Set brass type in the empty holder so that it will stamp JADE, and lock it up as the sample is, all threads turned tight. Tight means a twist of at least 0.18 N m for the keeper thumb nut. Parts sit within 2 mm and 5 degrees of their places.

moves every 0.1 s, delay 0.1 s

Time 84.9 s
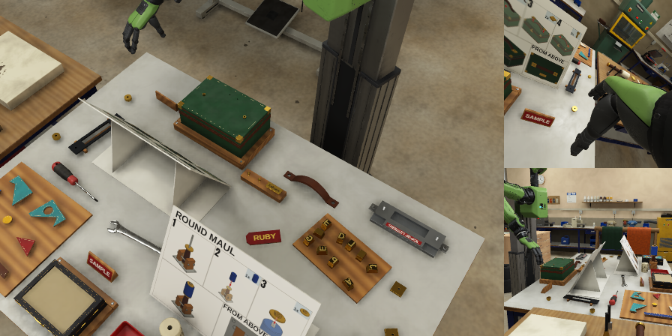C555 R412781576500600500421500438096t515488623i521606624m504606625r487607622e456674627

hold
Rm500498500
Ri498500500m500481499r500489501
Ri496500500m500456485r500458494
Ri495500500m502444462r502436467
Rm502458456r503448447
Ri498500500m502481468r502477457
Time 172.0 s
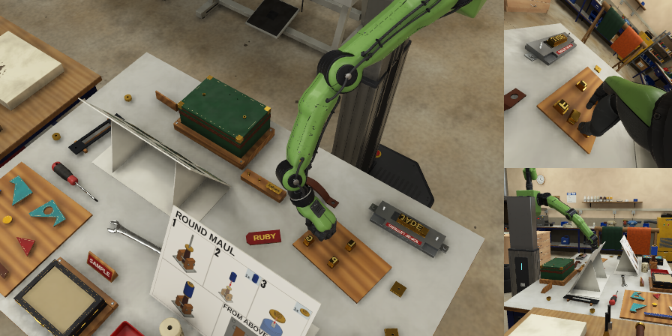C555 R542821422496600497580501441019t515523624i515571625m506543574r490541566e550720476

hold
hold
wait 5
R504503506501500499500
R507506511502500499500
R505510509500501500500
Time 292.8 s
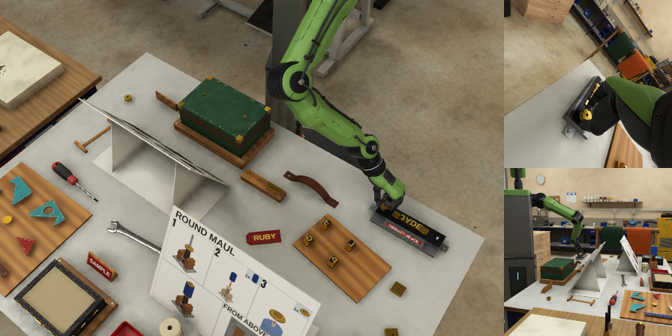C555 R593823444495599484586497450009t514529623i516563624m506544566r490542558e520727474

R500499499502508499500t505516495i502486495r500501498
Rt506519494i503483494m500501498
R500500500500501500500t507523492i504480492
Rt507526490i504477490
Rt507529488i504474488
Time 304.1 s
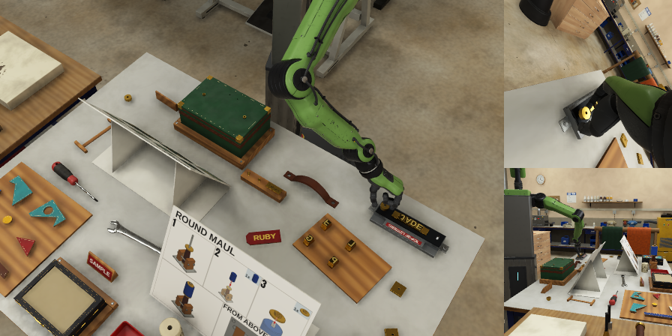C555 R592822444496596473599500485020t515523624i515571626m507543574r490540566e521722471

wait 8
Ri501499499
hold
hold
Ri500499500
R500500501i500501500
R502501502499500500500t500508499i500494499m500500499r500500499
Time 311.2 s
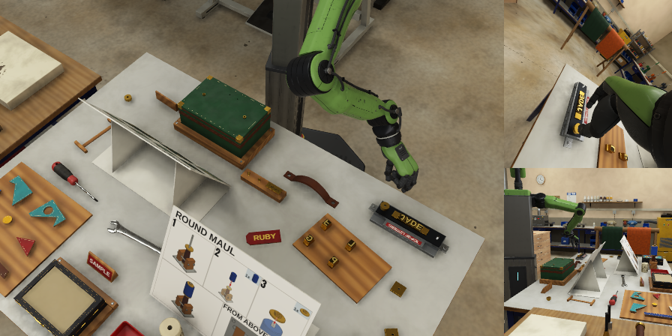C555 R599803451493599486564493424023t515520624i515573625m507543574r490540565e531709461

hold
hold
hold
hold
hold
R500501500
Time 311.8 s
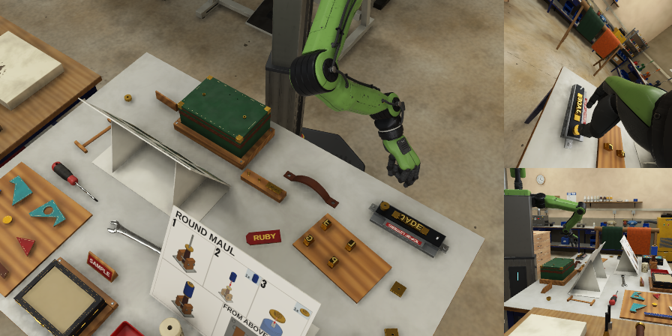C555 R599800452494599485562492422023t515520624i515573625m506544574r490540566e532707460

hold
hold
hold
B499500498
B494500491
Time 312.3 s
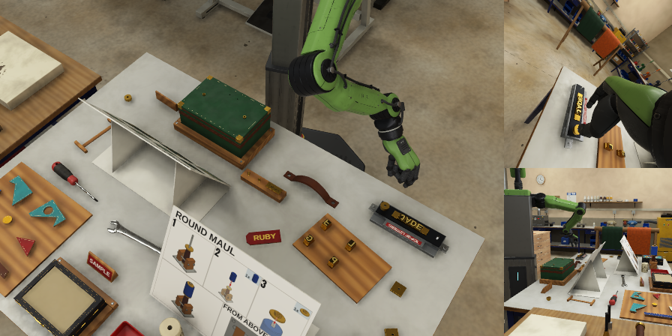C555 R599801452493599485562492422023t515520624i515573625m506544574r490540566e532708461

B487500480
B481501469
B475501459
B469501451
B463502443
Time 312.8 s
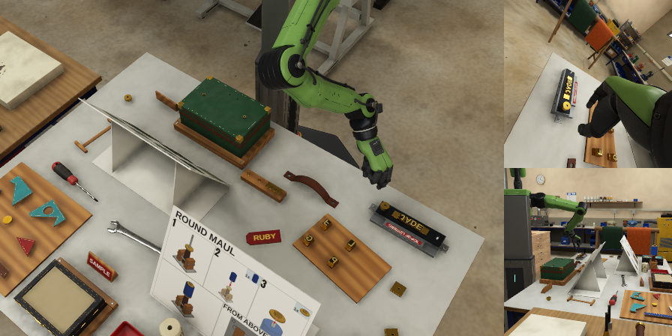C555 R573801452492599486552492415023t515520624i515573625m506544574r490540566e507708468

R499500501 B459503435
R498499501 B455503430
B452503426
R500499501 B449504422
B448504419
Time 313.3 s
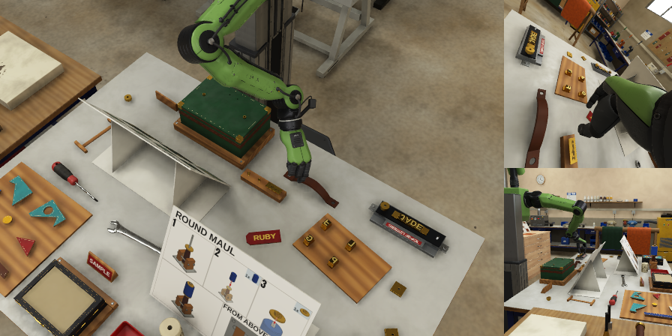C555 R521801460489599488531492405023t515520624i515573625m506544574r490540566e467707488

B448504420
R500499501 B448504421
B449504422
B451504425
B454503430
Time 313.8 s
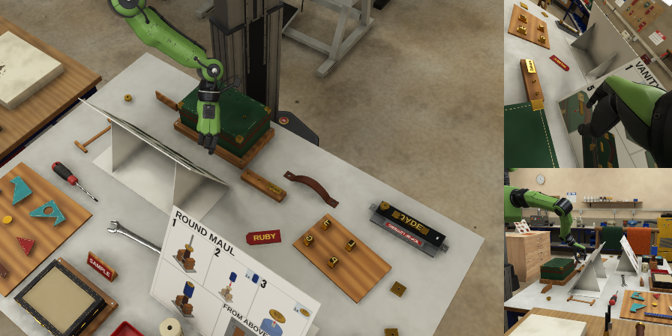C555 R455801492486599493498492400023t515520624i515573625m506544574r490540566e409707541

B458503436
B463502443
R502500499 B467502450
B473502459
B479501468
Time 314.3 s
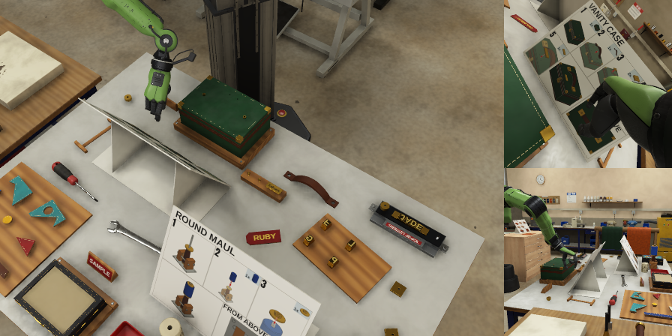C555 R423801520484599495479492402023t515520624i515573625m506544574r490540566e388707574

B486501479
R502500498 B493501489
hold
R502500498
hold
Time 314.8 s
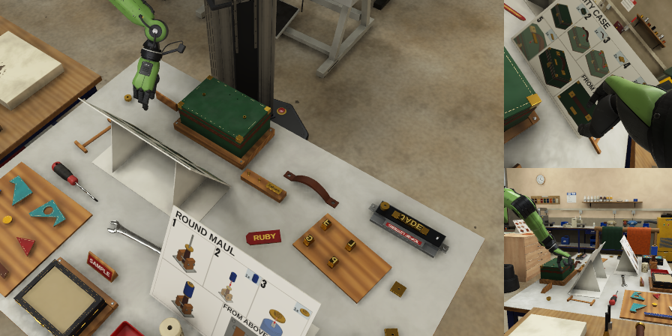C555 R415801528484599496474492404023t515520624i515573625m506544574r490540566e382708588

hold
hold
R494504512501507500500 B500500500
R486509524501515500500
R476514535501522500500
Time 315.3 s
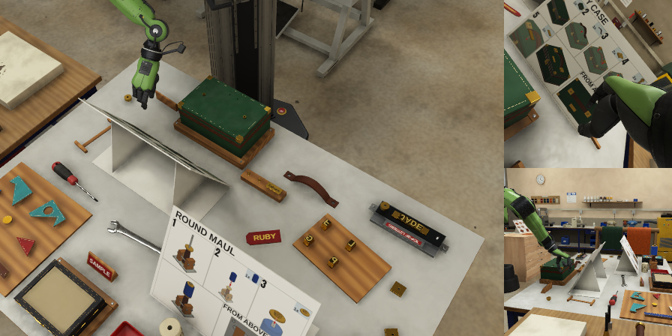C555 R413802533484599499464493407023t515520624i515573625m506544574r490540566e382710591

R468519542501526500500
R463521545500528500500
R462522545499529501500
R462522544498529502500
R464523543498528502500
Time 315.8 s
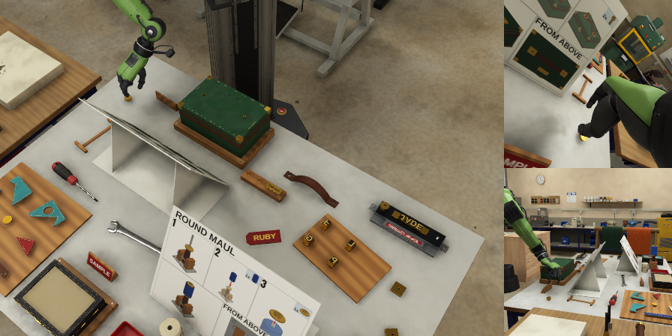C555 R396812554485599505427493432023t515520624i515573625m506544574r490540566e381714602

R471524537497522498500
R479525529496515492500
R486519519496508491500
R492512512498503493500
R497505505499501496500
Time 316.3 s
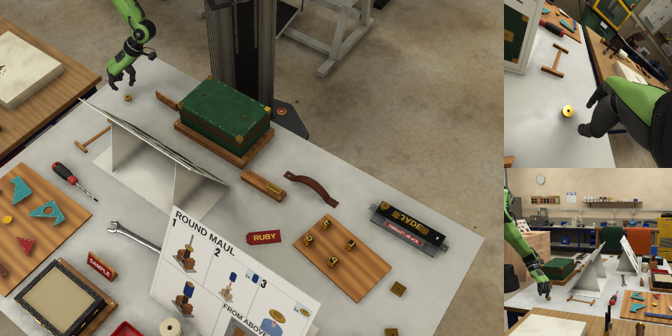C555 R384823570495600503409497458023t515520624i515573625m506544574r490540566e382718614

R500501502
hold
hold
hold
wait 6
R504501492499499499500
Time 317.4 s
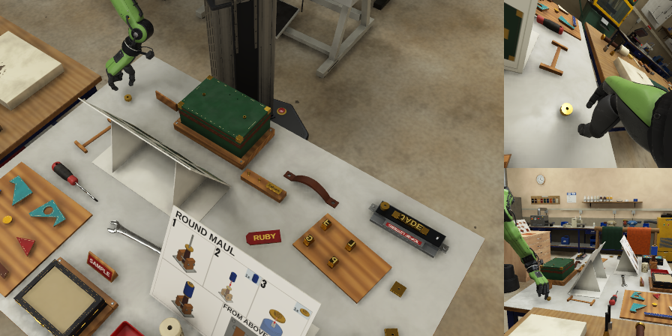C555 R384824570498600502409499458023t515520624i515573625m506544574r490540566e382717614

R508503484498498499500
R510503479498498499500
R509504480498498499500
R506507487
R502510495500500499500t501504500i500497500
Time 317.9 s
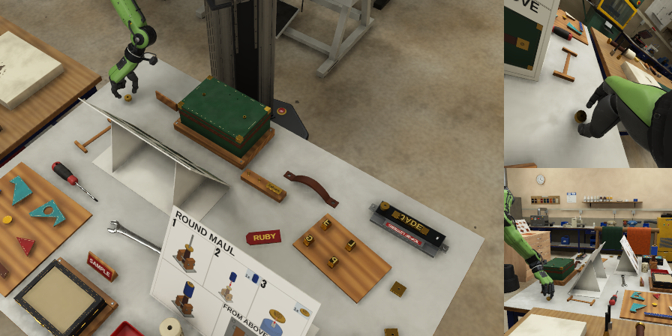C555 R388826562499600499410499455023t515520624i515573625m506544574r490540566e384723615

R500509499i500496500
R500506500t500504500
Rt500504500i500496500
R500501500500500500500i500496500
Rt500504500
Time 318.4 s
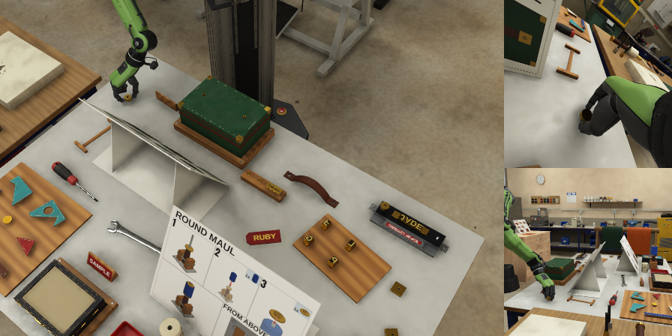C555 R388830561500600500410500456016t515525624i516569625m506544574r490540566e386728618

Rt500504500i500496500
R501499500t500504500i500496500
Rt500504500
R500499500t500502499i500498499
R500496500t501508498i501493498m500500498r500500498
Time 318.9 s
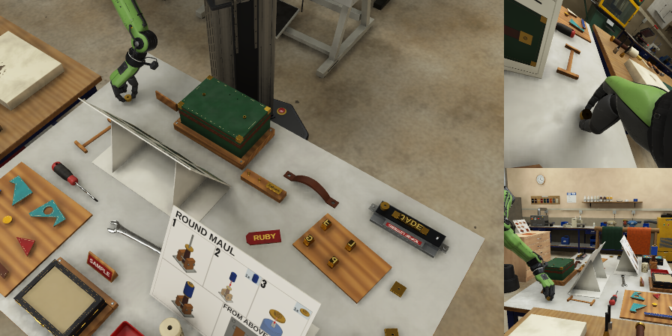C555 R388830561500600500410500456011t515529625i516565626m506544574r490540566e386728618

R500491500499500500500t501513496i501487496m500500497r500500497
R500483500498499501500t501513496i502487496m500500497
R502475498498498501500t501513496i502487496m500500497r500500497
R515468486499492503500m500500497r500500497
R528466473500485504500m500500497
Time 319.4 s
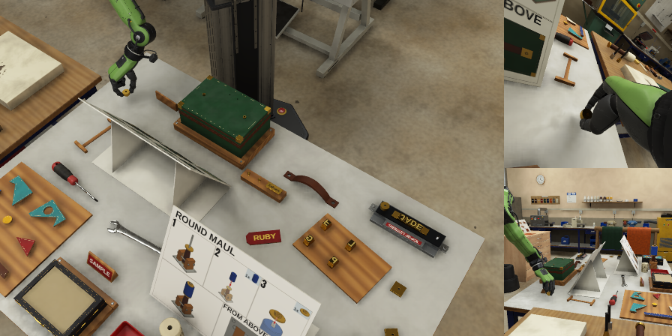C555 R390819559498600497413497451009t515530624i516564625m506544570r490540562e381715608

R537471465500481502500m500500497r500500497
R540478462499480499500
R541480461498480497500m500500497r500501497
R540481462497479496500
R537482465497481495500m500500497r500501498
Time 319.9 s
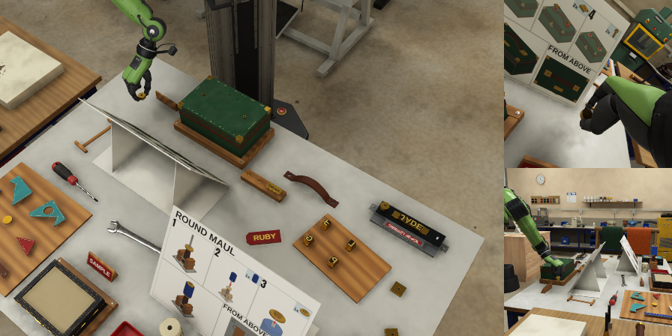C555 R408807541500600495433496426009t515530624i516564625m506544566r490541558e381711596

R533484470496483496500
R525488478497487497500
R516491486498492498500m500501498r500501499
R508495493499496498500
R503498497499499499500
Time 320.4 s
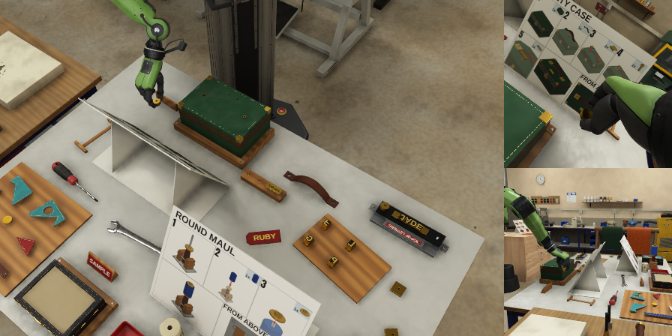C555 R421801529507599491453495412009t515530624i516564625m506545563r490542556e382708589

hold
hold
B501500501
B506500508
B517500520
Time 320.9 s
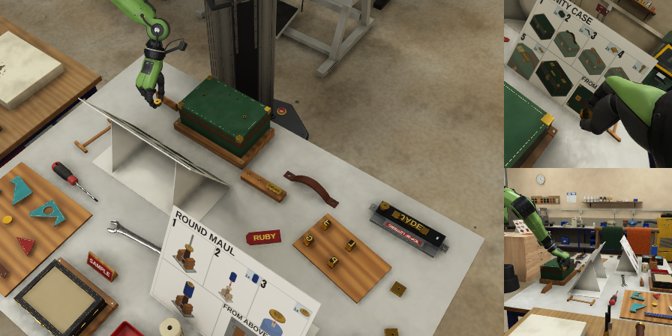C555 R422800528507599490453495412009t515530624i516564625m506545562r490542556e382708589

R502501498 B530501535
B542502548
B551503558
B558503565
R502499500 B562504570
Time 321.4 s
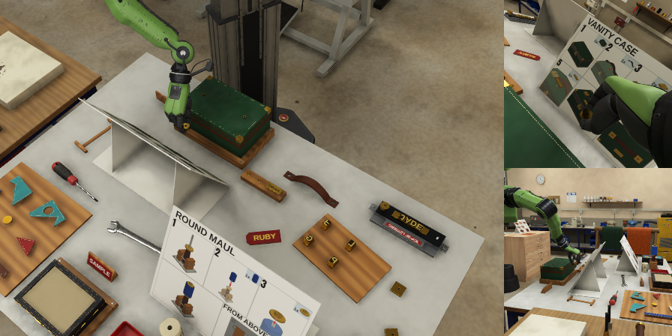C555 R451801499509599492468495405009t515530624i516564625m506545562r490542556e398710558

B564504574
B562504572
B558504567
B551503560
B543502549
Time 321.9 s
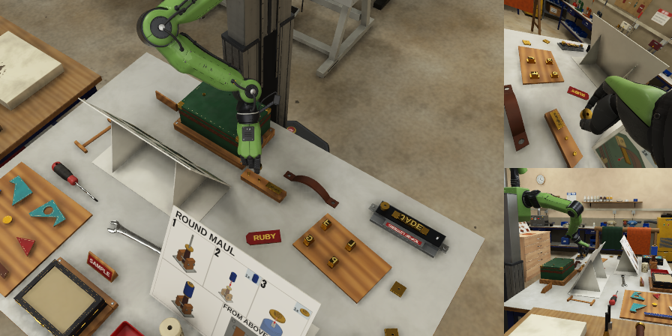C555 R505801462511599494494495400009t515530624i516564625m506545562r490542556e438710506

B533502537
R498499502 B520501523
Rt502513497r499501500 B509501509
R496499502 B508501507
B518501517
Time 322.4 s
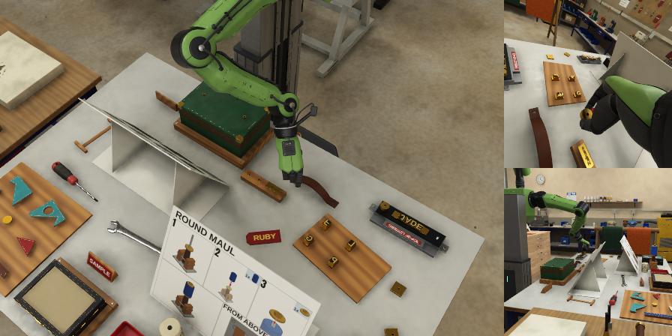C555 R527801453511599495504495400010t515530624i516564625m506545562r490543556e461709486

R502500499 B532501528
B544502536
B553502543
R503500500 B559503548
B563503552
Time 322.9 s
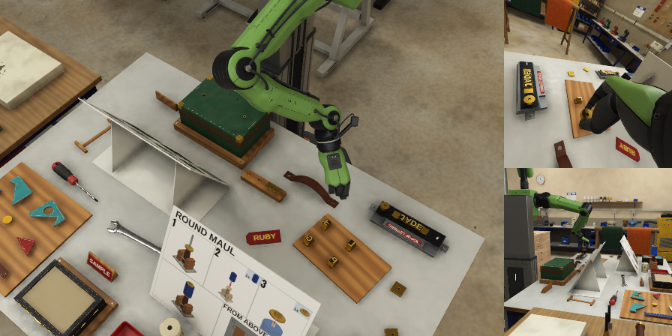C555 R562801441512599497517495402009t515530624i516564625m506545562r489543556e488709468

B564503553
B562503551
B557503548
B549502541
B539502532
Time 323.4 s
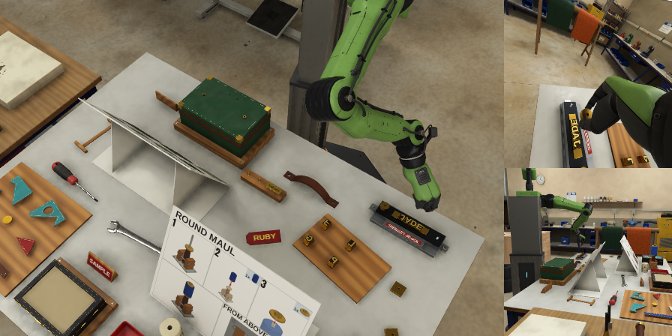C555 R617801431512599499536495407009t515530624i516564625m506545562r489543556e539710443

B527501522
B514501510
R497499500
hold
hold
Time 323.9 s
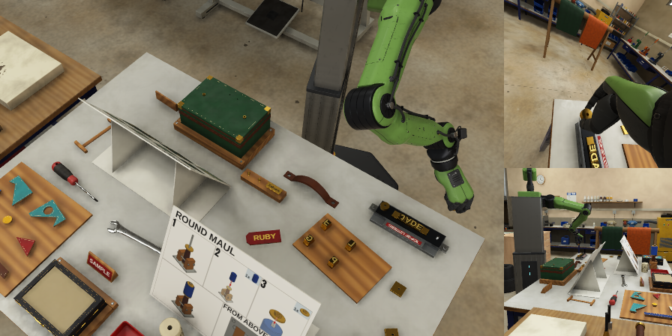C555 R632801430512599500540495409009t515530624i516564625m506545562r489543556e560709436

hold
hold
hold
hold
hold
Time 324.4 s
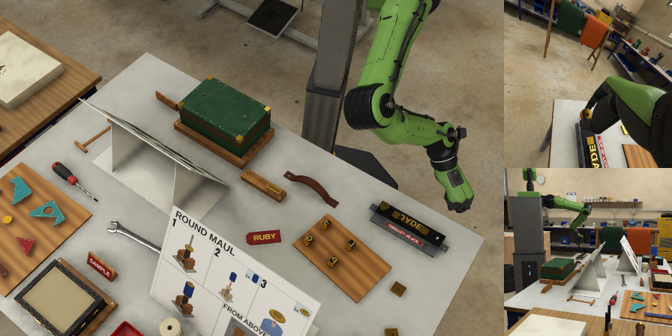C555 R633801430512599500540495409009t515530624i516564625m506545562r489543556e560709436

R496504496499505499500 B500500500
R493509490498511499500
R489516485497517499500
R488520482497521501500
R491523482498523502500
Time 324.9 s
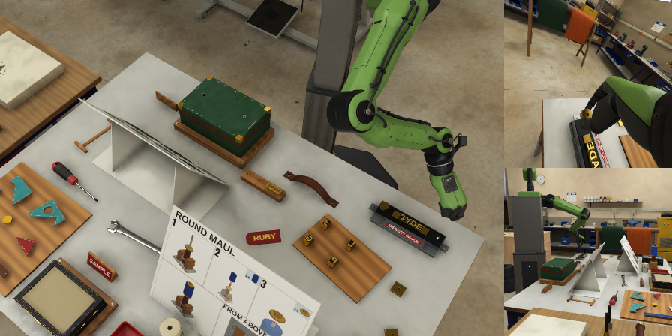C555 R628807424512599494519492402009t515530624i516564625m506545562r489543556e552727448

R494523482499523504500
R496521484500521505500
R497517487501517506500
R497511490501513505500
R498507494501508503500
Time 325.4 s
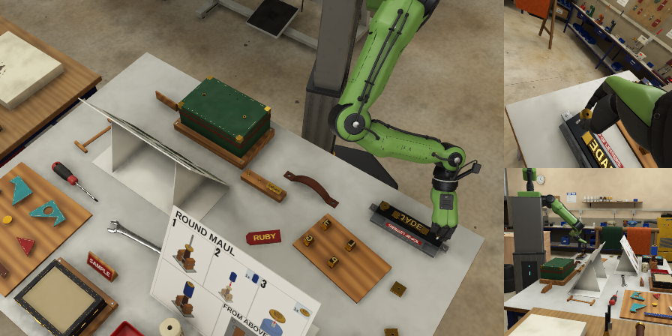C555 R626817417501600492487493401009t515530624i516564625m506545562r489543556e557747459

R499503497500504501500
hold
hold
Rt503513496
hold
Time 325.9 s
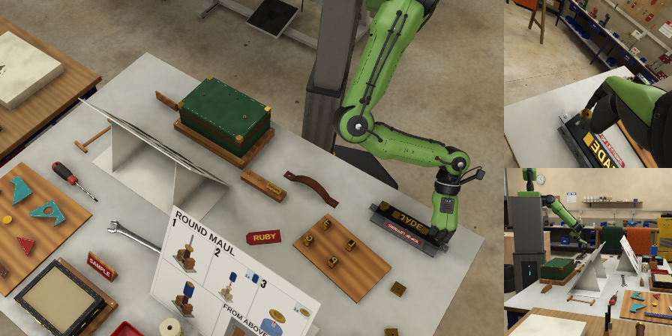C555 R625819416499600493481493402010t516530624i516564625m506545562r489543556e561750460

hold
hold
hold
hold
R503500506501508501500
R505501510503515501500
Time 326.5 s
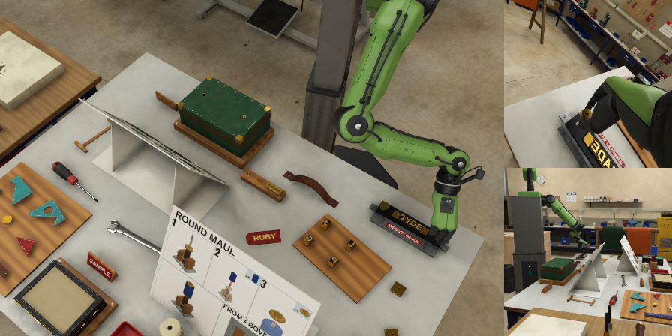C555 R625819416499600493480493402009t517530624i516564625m506545562r489543556e562751461

R505502508502511501500
R502503502501504500500
R500505500t500513496
R499505500501500500500
R500505500501499500500
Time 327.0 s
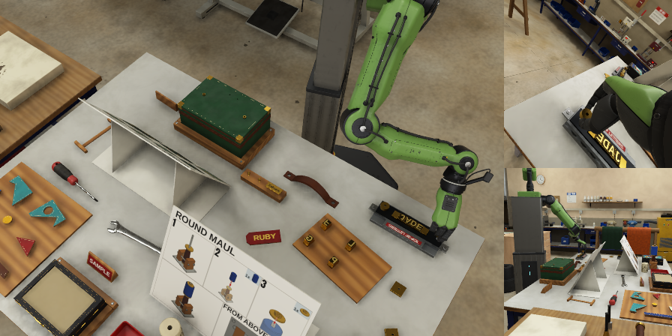C555 R627820419498600496467496406009t517530624i516564625m506545562r489543556e566755463

R500505500
R500503500
R500501501
hold
hold
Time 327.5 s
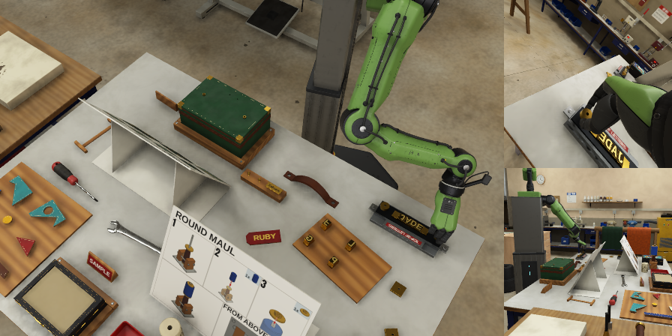C555 R626822419498600497468497405009t516531624i516565625m506545562r489543556e566756464

R499498501498510496500t502515495i502482494m500500501
R498498501497521493500t503526490i504472489r500499501
R498498501495534490500t504533485i506466484
R498498502493544489500
R499499503491548489500r500501499
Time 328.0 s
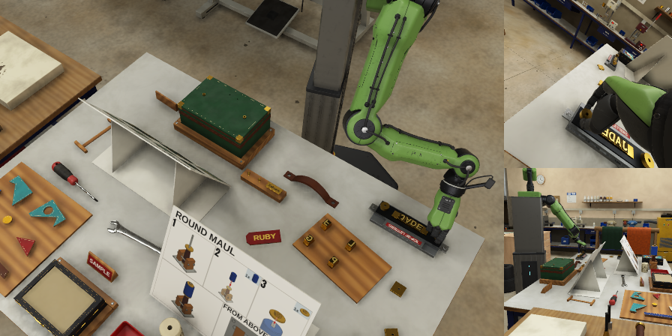C555 R626822419506600492442497418008t515531624i518564625m506545563r489542557e569758465

R499499504490548491500t506532486i505469486
R500499504490543494500t505528488i505472488
R500499504491535496500t504526490i504475490
R500499503494521498500t503522492i504478492
Rt503520493i504480493
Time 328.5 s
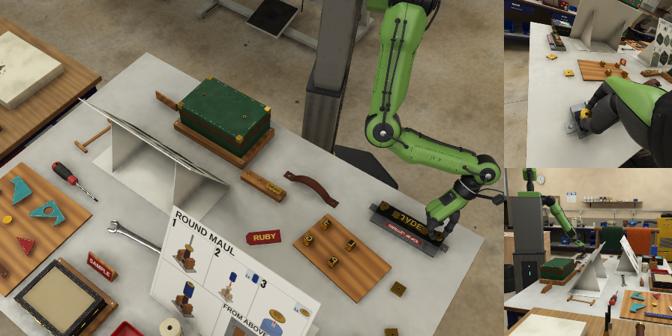C555 R626822419505595469401500485008t515531624i515563625m506545563r489543556e584764468

Rt502518494i503482494
Rt502517494i501483494
Rt501513496i501487496
R499499501501496501500t500505499i501496499
R498498501503489501500t500499500i501501500
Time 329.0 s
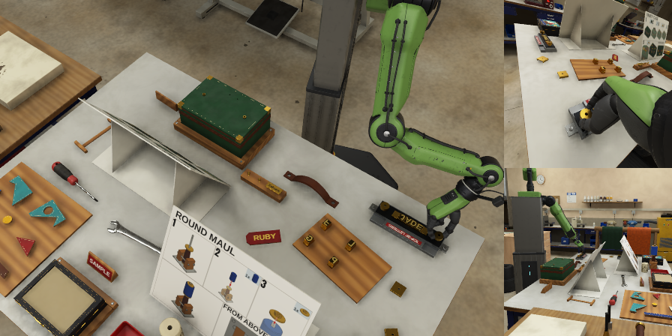C555 R626822419503594467400500492009t516530624i515563625m506545563r489543556e586764468

R497498500507473503500t500499500i501502500
R498499498510458505500t500498499i501504500
R499499497511452508500t499497499i501504500
R501499498510451510500t499495499i500506500m500499505r500498504
R503500498508451512500t499496500i499503500m500500506r501497506
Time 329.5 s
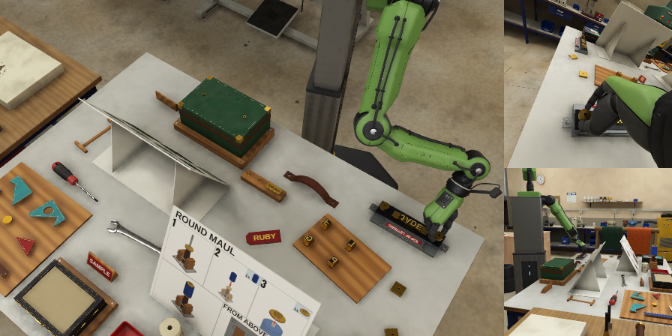C555 R625822419509598484419498441015t516526624i517568625m506545563r489543556e574760466

R503500499507451513500i498502500m500500506r501498507
R503500500504451514500t499500501m500500506r500499506
R503500501502452514500m500499505r500500504
R502500501500452513500m500500502r500500503
R502501502499451512500m500500502
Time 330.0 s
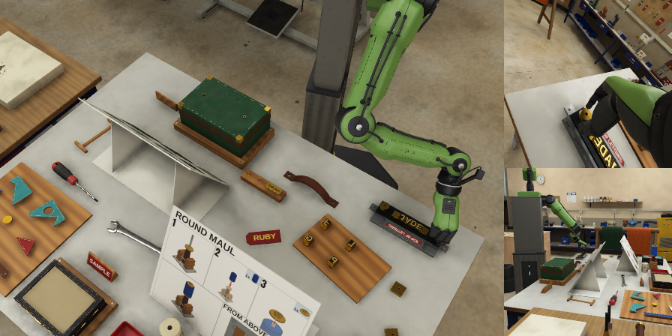C555 R626822419491600497497496400020t515522624i515571625m506544572r490540564e561752462

R501501503497451511500
R501500503496451510500
R500501503495452508500
R499501503494452506500t500505500i500496500
R498501503494451505500t500506500
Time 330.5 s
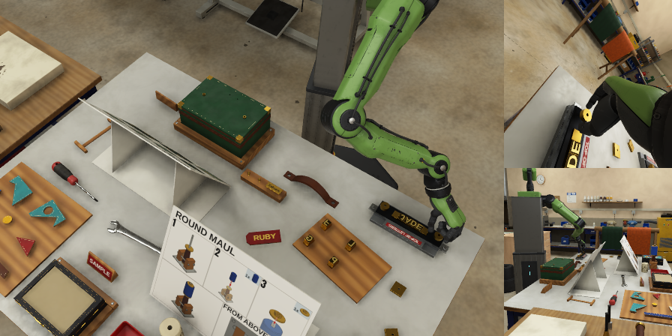C555 R627822419482596477577499436020t515523625i515571625m507544574r490541566e552739456

R497501503493452503500i500496500
R497501502494459500500t500505500i500495500
R497500501496471498500
R499500500499492499500t500500499i500495500
R502500499502514501500t501513496i502488496m500500499r500500499
